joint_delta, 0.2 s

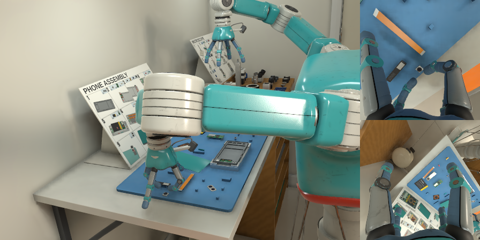R joints 111 77 -75 97 116 -106 -42, 436 -312 267, 0 0 -100, 1 100 0, 126, tips 0 -73 123, 72 0 123, 0 72 123, -72 0 123. L joints 100 65 -99 109 -79 70 -124, 451 244 27, 0 0 -100, -100 8 0, 22, tips 0 18 111, 96 0 109, 0 -18 111, -92 0 112. Torso joints 340. Base. Camera 83 892 480, 40 -85 -33, -91 -39 -9

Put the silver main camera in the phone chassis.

L495496498500493495505501t500499500i500500500m500500500r496500496 B500500500
